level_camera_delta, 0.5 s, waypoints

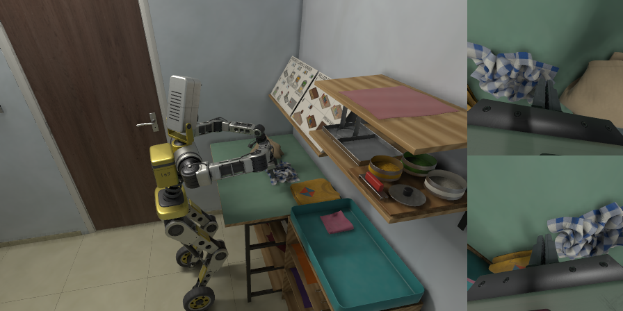R 187 964 1295, 24 97 3, -13 0 99, 4. L 172 963 1506, 24 97 3, -13 0 99, 3. Base. Camera 1826, -3 53 85, 100 5 0

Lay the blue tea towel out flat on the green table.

R500499549500490499503 L482500546500490500504 B487500455
